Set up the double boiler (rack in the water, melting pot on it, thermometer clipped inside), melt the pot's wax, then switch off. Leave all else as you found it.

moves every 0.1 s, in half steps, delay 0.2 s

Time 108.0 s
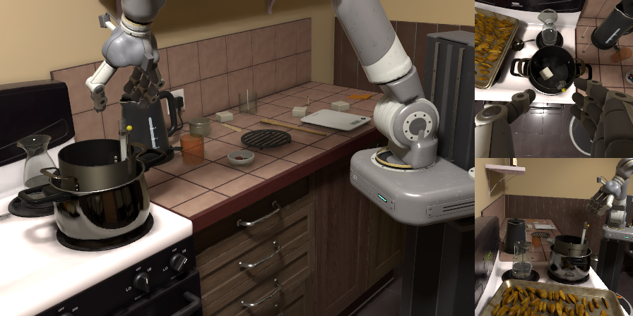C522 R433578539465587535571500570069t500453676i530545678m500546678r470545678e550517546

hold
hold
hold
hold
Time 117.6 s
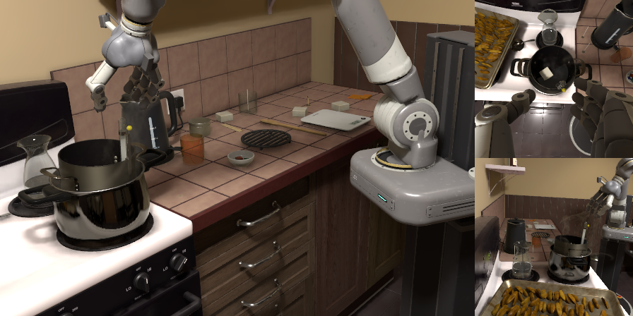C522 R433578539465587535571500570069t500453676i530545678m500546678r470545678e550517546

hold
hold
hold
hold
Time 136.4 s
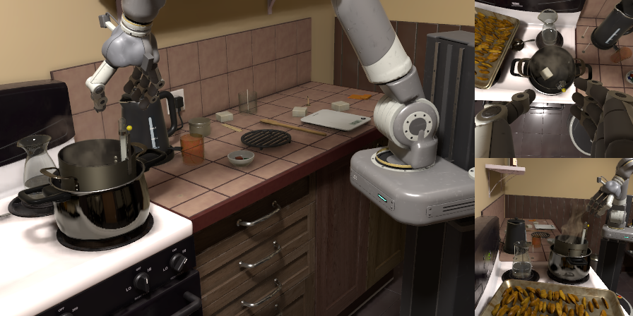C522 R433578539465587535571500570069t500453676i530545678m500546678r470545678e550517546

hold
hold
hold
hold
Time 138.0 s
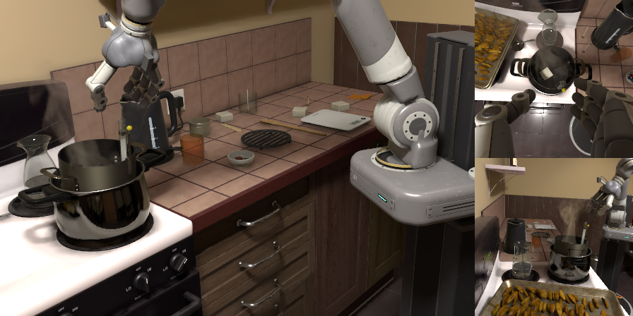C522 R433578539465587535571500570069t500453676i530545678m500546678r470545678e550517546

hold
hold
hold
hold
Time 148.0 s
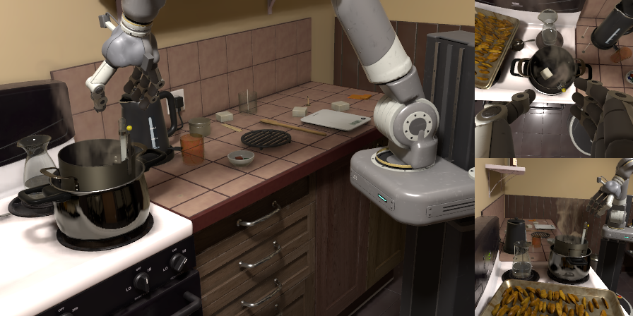C522 R433578539465587535571500570069t500453676i530545678m500546678r470545678e550517546

hold
hold
hold
hold
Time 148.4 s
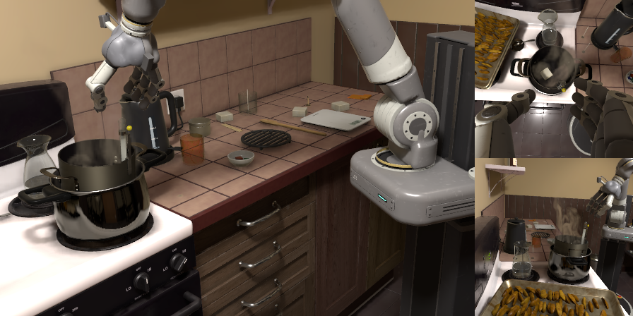C522 R433578539465587535571500570069t500453676i530545678m500546678r470545678e550517546

hold
hold
hold
hold
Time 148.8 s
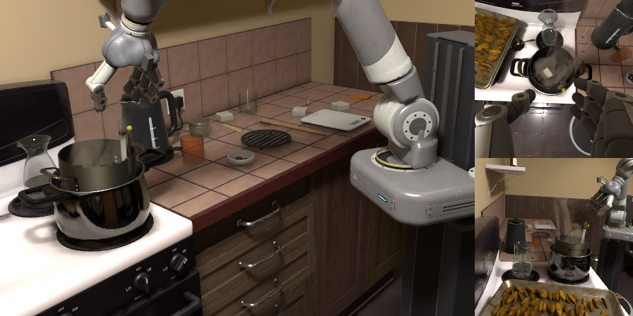C522 R433578539465587535571500570069t500453676i530545678m500546678r470545678e550517546

hold
hold
hold
hold
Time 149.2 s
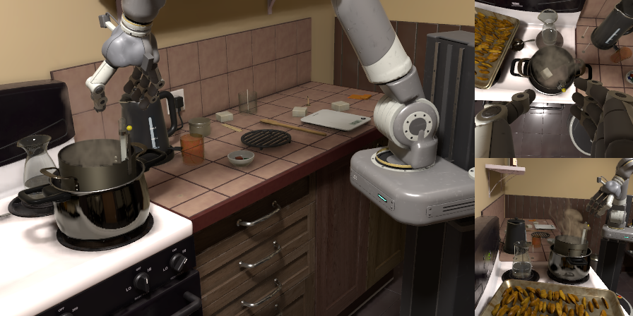C522 R433578539465587535571500570069t500453676i530545678m500546678r470545678e550517546

hold
hold
hold
hold
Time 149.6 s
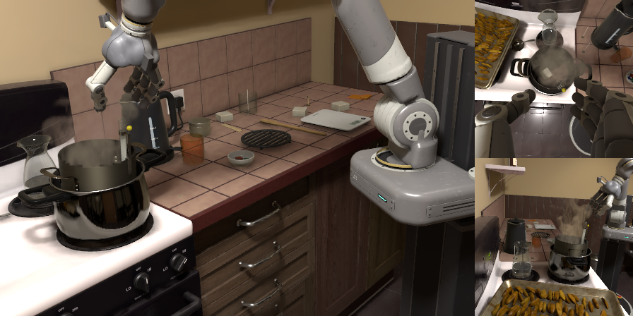C522 R433578539465587535571500570069t500453676i530545678m500546678r470545678e550517546

hold
hold
hold
hold
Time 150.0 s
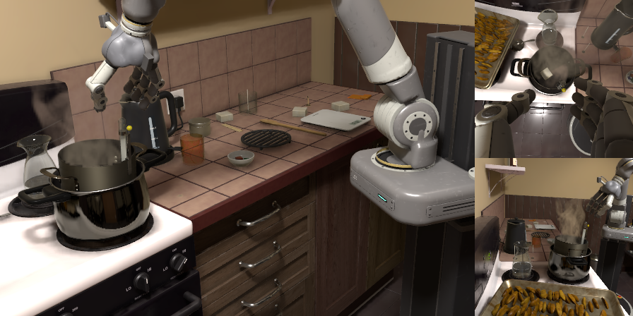C522 R433578539465587535571500570069t500453676i530545678m500546678r470545678e550517546

hold
hold
hold
hold
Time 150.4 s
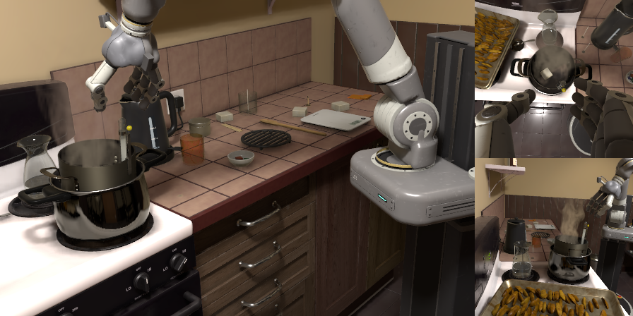C522 R433578539465587535571500570069t500453676i530545678m500546678r470545678e550517546

hold
hold
hold
hold
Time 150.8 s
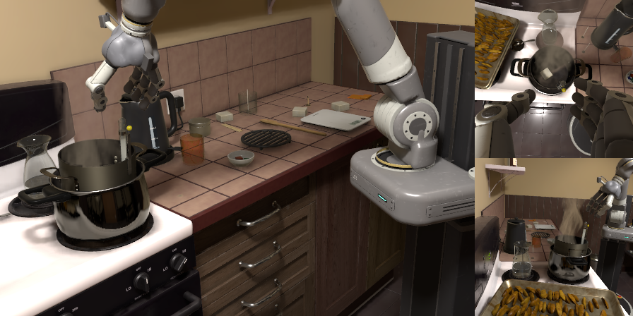C522 R433578539465587535571500570069t500453676i530545678m500546678r470545678e550517546

hold
hold
hold
hold
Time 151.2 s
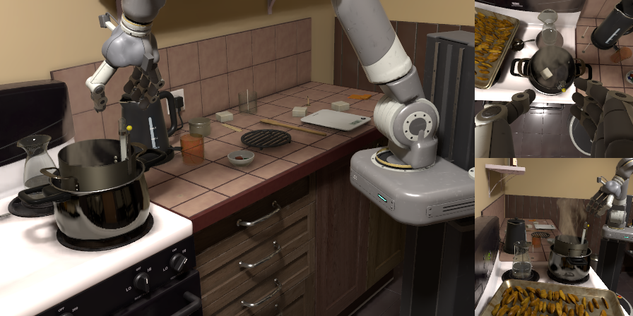C522 R433578539465587535571500570069t500453676i530545678m500546678r470545678e550517546

hold
hold
hold
hold
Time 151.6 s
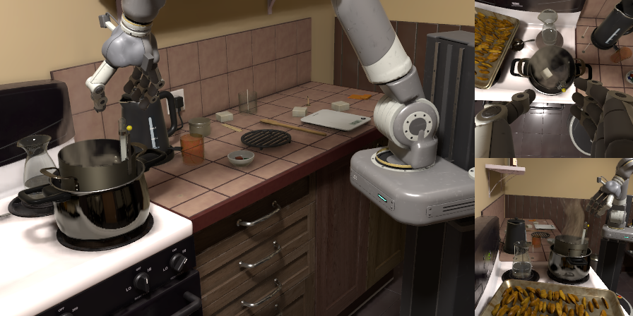C522 R433578539465587535571500570069t500453676i530545678m500546678r470545678e550517546

hold
hold
hold
hold
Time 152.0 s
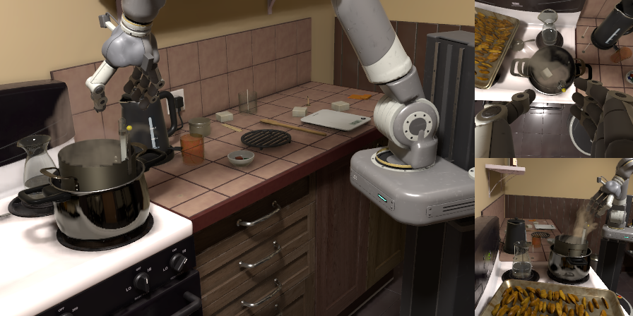C522 R433578539465587535571500570069t500453676i530545678m500546678r470545678e550517546

hold
hold
hold
hold
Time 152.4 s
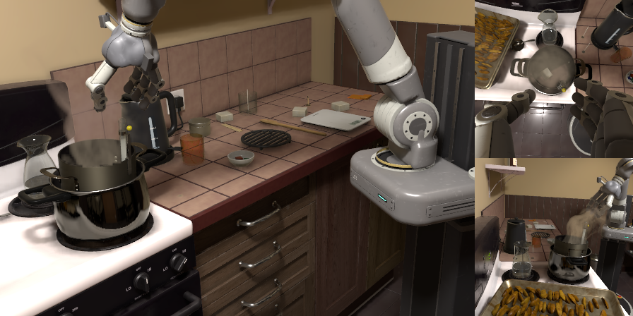C522 R433578539465587535571500570069t500453676i530545678m500546678r470545678e550517546

hold
hold
hold
hold
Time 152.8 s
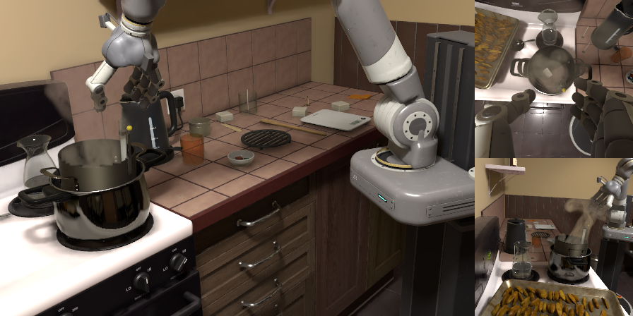C522 R433578539465587535571500570069t500453676i530545678m500546678r470545678e550517546

hold
hold
hold
hold
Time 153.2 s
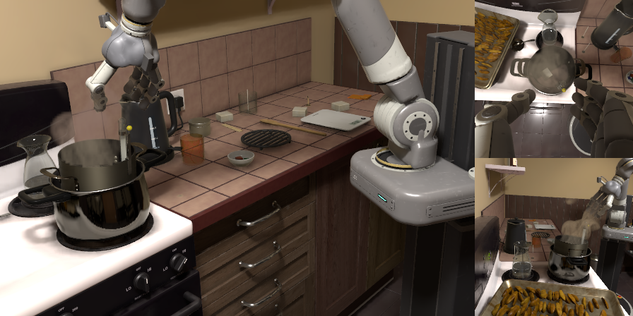C522 R433578539465587535571500570069t500453676i530545678m500546678r470545678e550517546

hold
hold
hold
hold
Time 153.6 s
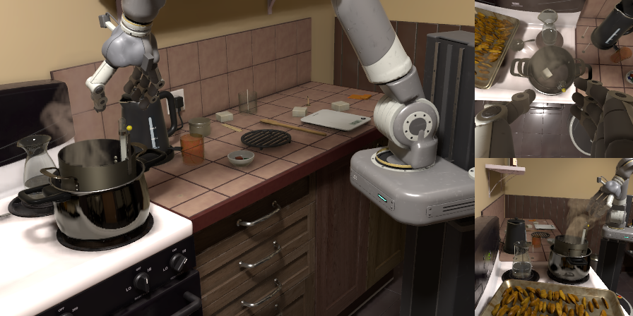C522 R433578539465587535571500570069t500453676i530545678m500546678r470545678e550517546

hold
hold
hold
hold
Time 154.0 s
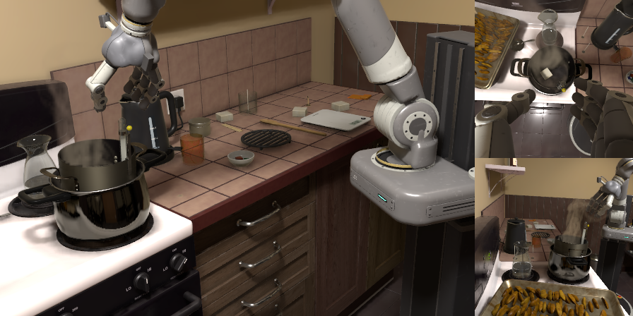C522 R433578539465587535571500570069t500453676i530545678m500546678r470545678e550517546

hold
hold
hold
hold
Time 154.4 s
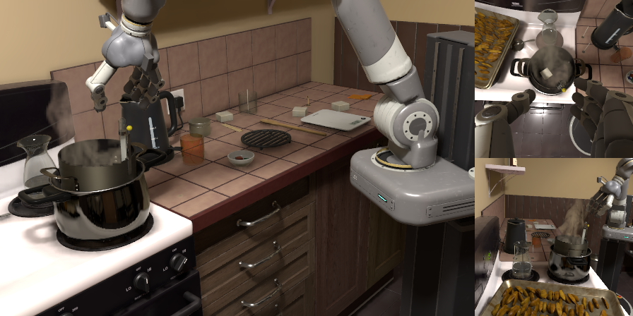C522 R433578539465587535571500570069t500453676i530545678m500546678r470545678e550517546

hold
hold
hold
hold
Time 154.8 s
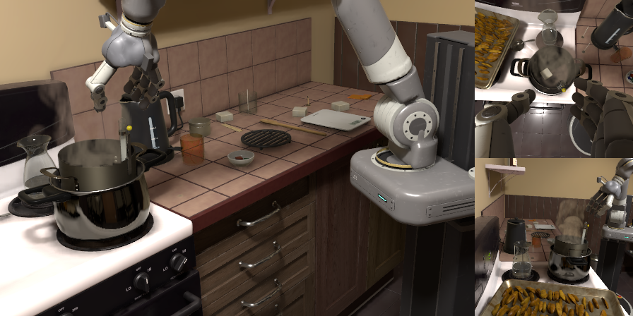C522 R433578539465587535571500570069t500453676i530545678m500546678r470545678e550517546

hold
hold
hold
hold
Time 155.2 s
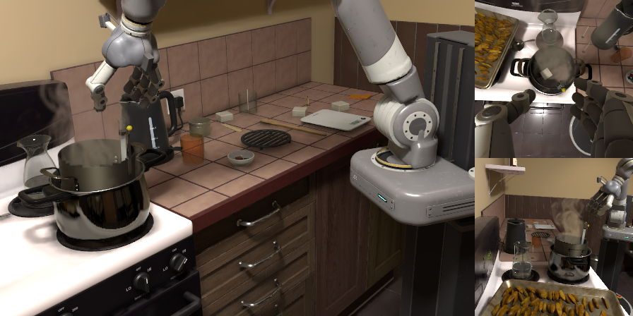C522 R433578539465587535571500570069t500453676i530545678m500546678r470545678e550517546

hold
hold
hold
hold
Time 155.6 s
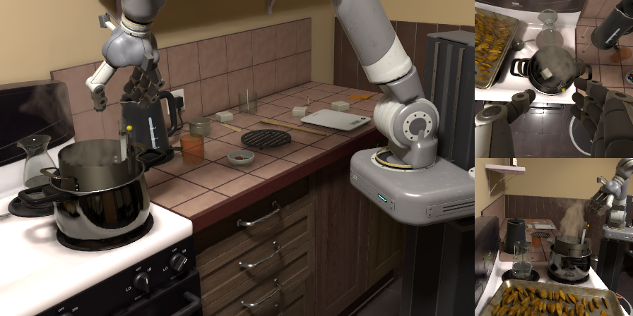C522 R433578539465587535571500570069t500453676i530545678m500546678r470545678e550517546

hold
hold
hold
hold
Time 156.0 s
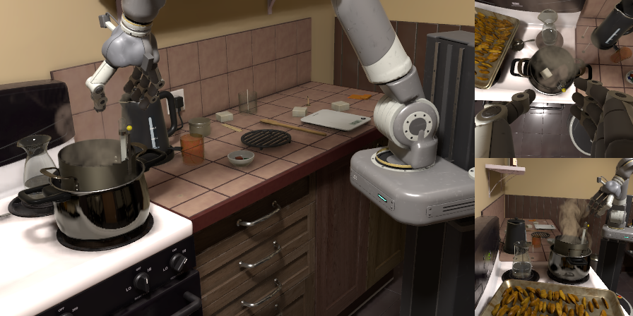C522 R433578539465587535571500570069t500453676i530545678m500546678r470545678e550517546

hold
hold
hold
hold
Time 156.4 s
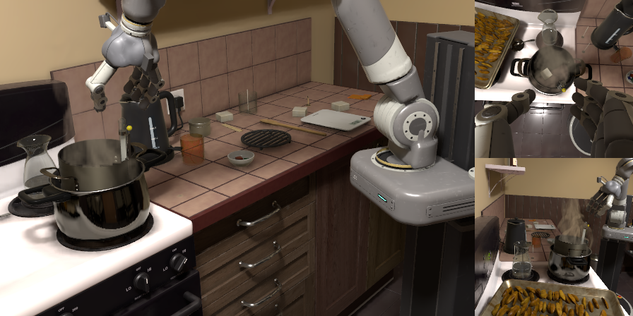C522 R433578539465587535571500570069t500453676i530545678m500546678r470545678e550517546

hold
hold
hold
hold
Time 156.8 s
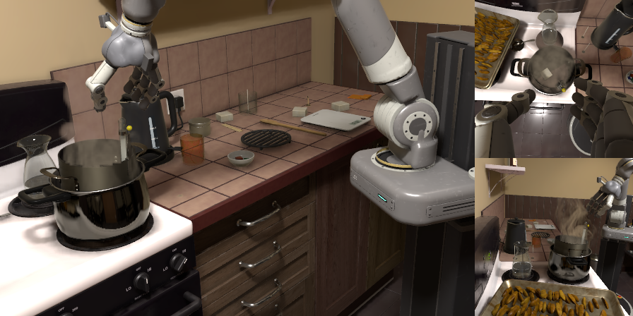C522 R433578539465587535571500570069t500453676i530545678m500546678r470545678e550517546

hold
hold
hold
hold
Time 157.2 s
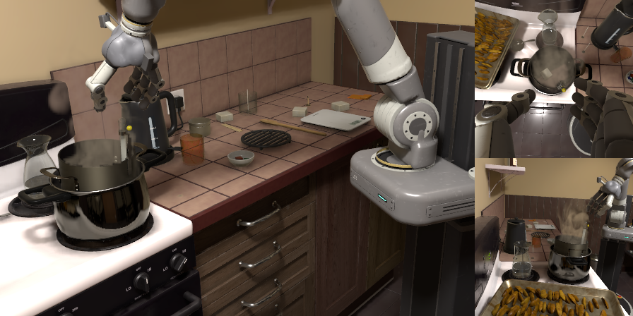C522 R433578539465587535571500570069t500453676i530545678m500546678r470545678e550517546

hold
hold
hold
hold
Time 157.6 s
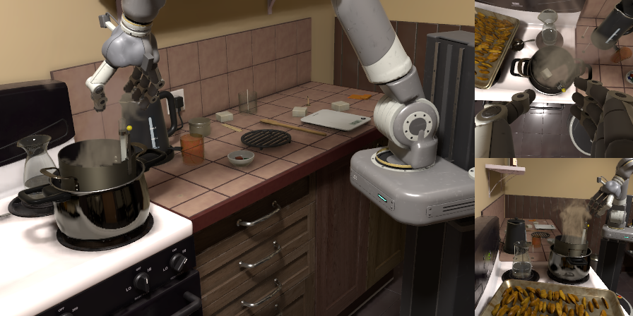C522 R433578539465587535571500570069t500453676i530545678m500546678r470545678e550517546

hold
hold
hold
hold
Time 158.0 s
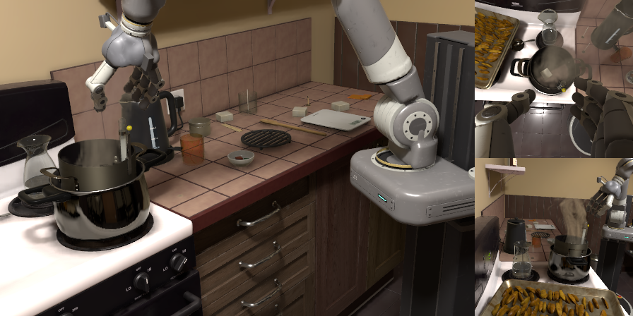C522 R433578539465587535571500570069t500453676i530545678m500546678r470545678e550517546

hold
hold
hold
hold
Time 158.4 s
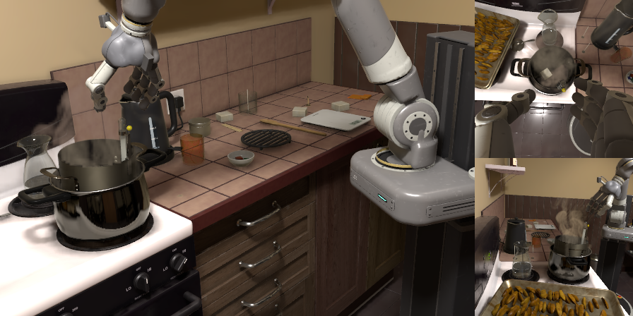C522 R433578539465587535571500570069t500453676i530545678m500546678r470545678e550517546

hold
hold
hold
hold
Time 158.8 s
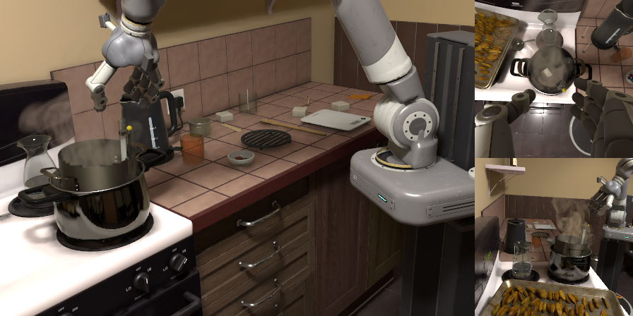C522 R433578539465587535571500570069t500453676i530545678m500546678r470545678e550517546

hold
hold
hold
hold
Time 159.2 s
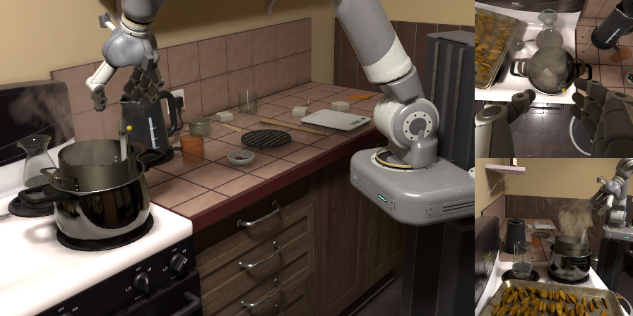C522 R433578539465587535571500570069t500453676i530545678m500546678r470545678e550517546

hold
hold
hold
hold
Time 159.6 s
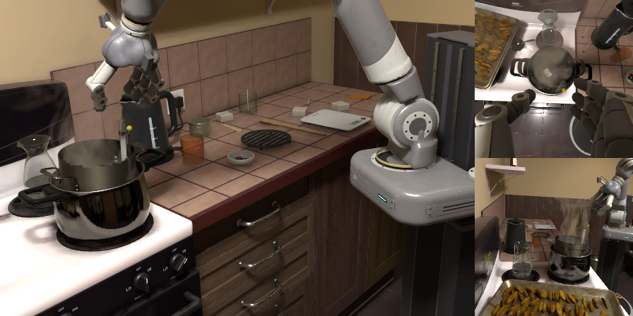C522 R433578539465587535571500570069t500453676i530545678m500546678r470545678e550517546

hold
hold
hold
hold
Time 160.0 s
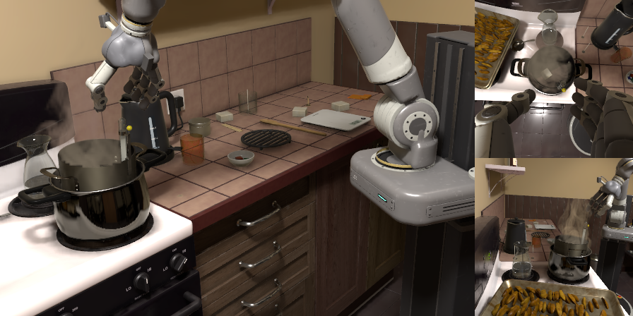C522 R433578539465587535571500570069t500453676i530545678m500546678r470545678e550517546

hold
hold
hold
hold
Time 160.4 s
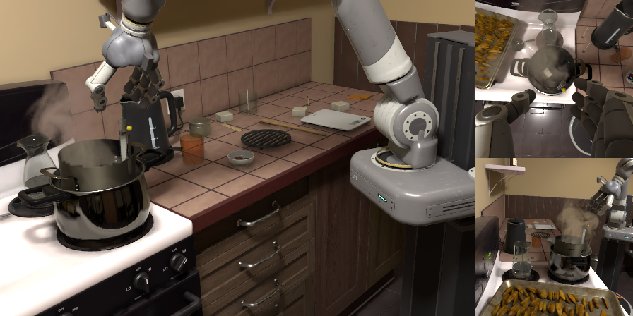C522 R433578539465587535571500570069t500453676i530545678m500546678r470545678e550517546

hold
hold
hold
hold
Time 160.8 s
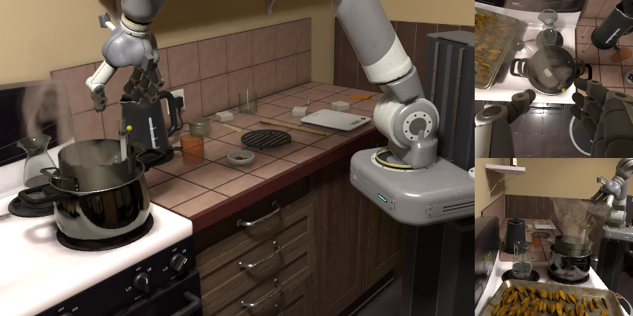C522 R433578539465587535571500570069t500453676i530545678m500546678r470545678e550517546

hold
hold
hold
hold
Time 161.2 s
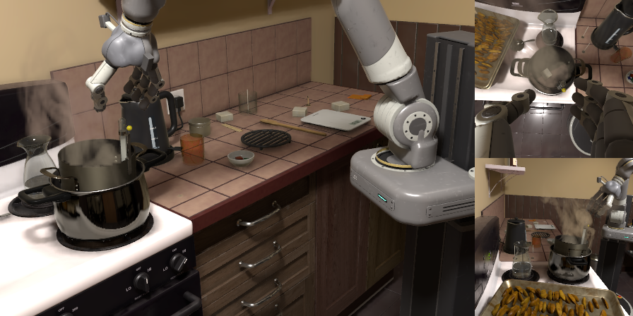C522 R433578539465587535571500570069t500453676i530545678m500546678r470545678e550517546

hold
hold
hold
hold
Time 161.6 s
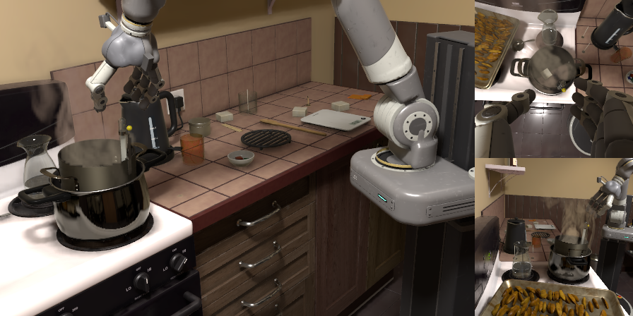C522 R433578539465587535571500570069t500453676i530545678m500546678r470545678e550517546

hold
hold
hold
hold
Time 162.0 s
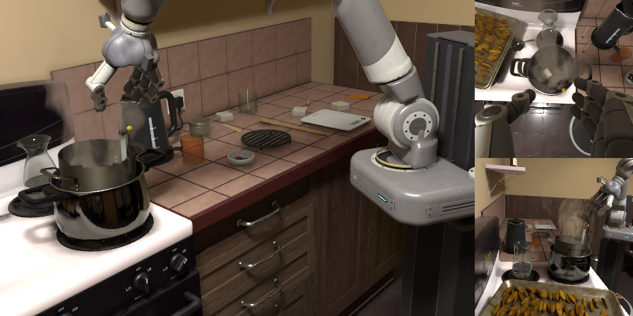C522 R433578539465587535571500570069t500453676i530545678m500546678r470545678e550517546

hold
hold
hold
hold
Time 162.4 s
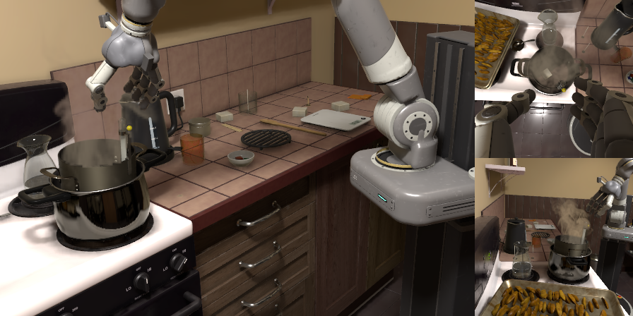C522 R433578539465587535571500570069t500453676i530545678m500546678r470545678e550517546

hold
hold
hold
hold
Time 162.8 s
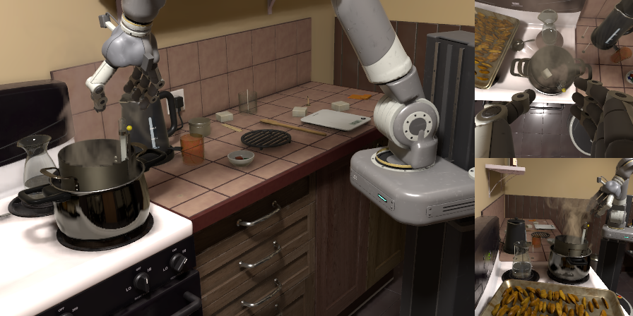C522 R433578539465587535571500570069t500453676i530545678m500546678r470545678e550517546

hold
hold
hold
hold
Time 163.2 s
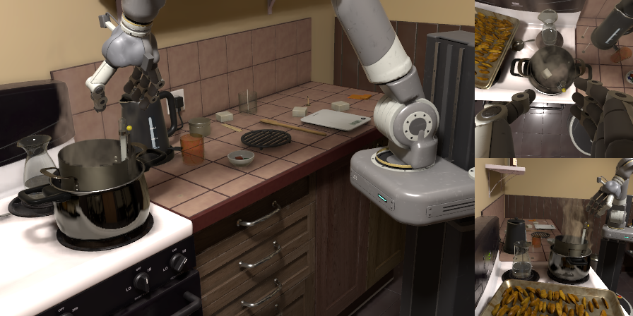C522 R433578539465587535571500570069t500453676i530545678m500546678r470545678e550517546

hold
hold
hold
hold
